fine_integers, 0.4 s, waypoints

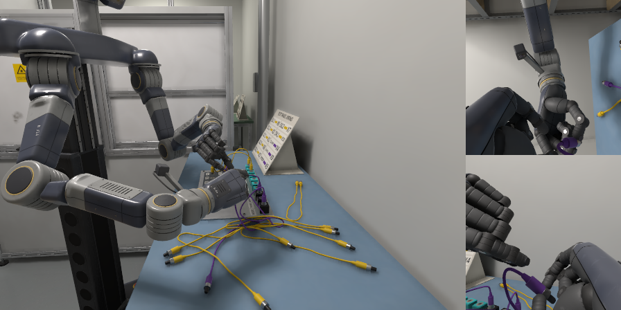R 557 -165 148, 2 87 -49, 74 31 59, 1, tips 21 35 106, 18 58 108, 6 45 63, -10 44 56, -22 42 50. L 525 -154 201, 74 -39 -55, 34 92 -20, 12, tips 14 -28 125, 15 -66 126, 7 -44 75, -10 -40 66, -21 -39 60. Base. Camera 715 -768 405, -25 93 -26, 97 26 -1
55689,-16476,14786,-9961,-21996,-13092,147,2129,3496,10635,1835,5781,10762,621,4506,6293,-1006,4354,5572,-2180,4155,5044,52537,-15399,20077,2701,21687,-4184,1230,1445,-2776,12473,1512,-6623,12554,652,-4389,7473,-981,-4001,6611,-2110,-3865,5992,0,0,0

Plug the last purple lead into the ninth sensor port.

55678,-16502,14779,-9982,-21995,-13091,0,2131,4598,10139,2034,4882,10264,624,4425,6359,-1017,4377,5535,-2111,4077,5112,52509,-15404,20057,2697,21687,-4188,1238,1457,-2775,12477,1500,-6651,12554,653,-4301,7408,-987,-4057,6549,-2083,-3858,5997,16,-11,-1
